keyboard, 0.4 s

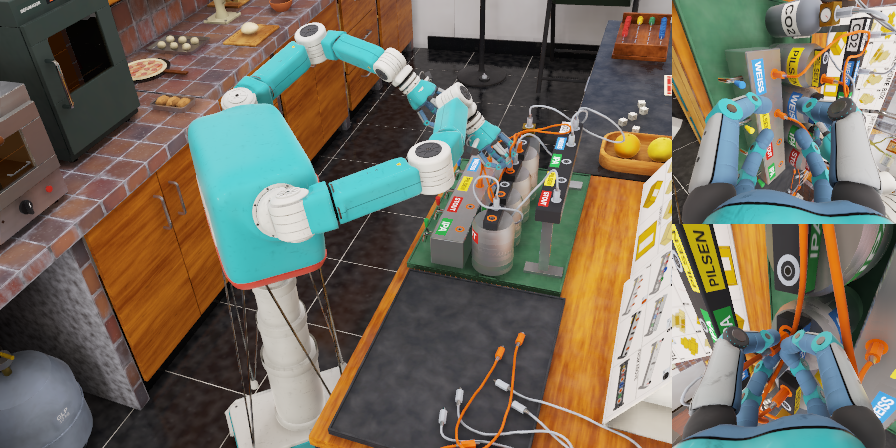R 332 948 1479, 58 78 -23, -23 43 87, 5, tips 0 -14 121, 5 0 116, 0 4 116, -13 0 121. L 206 900 1662, 68 69 -25, 72 -55 43, 36, tips 0 25 123, 25 0 123, 0 -25 123, -25 0 123. Base. Camera 1138, -7 59 80, 99 11 0

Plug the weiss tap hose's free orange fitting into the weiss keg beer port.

R> d1 f10 x5
